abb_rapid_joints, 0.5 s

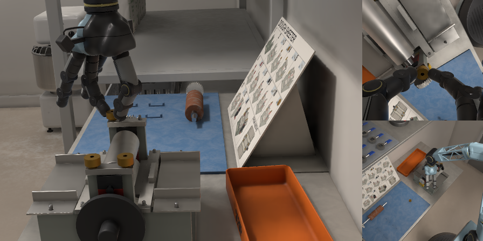R joints 48 35 39 110 -30 45 -139, 646 -190 197, 1 0 -100, -83 56 0, 18, tips 0 -21 175, 30 108 169, 0 19 177, -30 109 169. Torso joints 541. Camera 892 -1083 503, -12 93 -35, 99 12 -4
MoveAbsJ [48.1,35.0,38.7,110.0,-30.0,45.1,-138.9], vmax, fine, tool0;
g_MoveTo 17.6;
Set_thumb [0.0,-21.5,174.9];
Set_index [30.3,108.4,169.3];
Set_middle [0.0,19.5,176.9];
Set_ring [-30.3,108.6,169.1];
Set_torso [540.6];

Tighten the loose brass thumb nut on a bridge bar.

MoveAbsJ [37.7,31.6,24.9,109.9,-18.6,42.4,-92.8], vmax, fine, tool0;
g_MoveTo 2.6;
Set_thumb [0.0,-3.7,167.6];
Set_index [30.3,98.2,175.1];
Set_middle [0.0,-6.1,165.7];
Set_ring [-30.3,98.9,174.9];
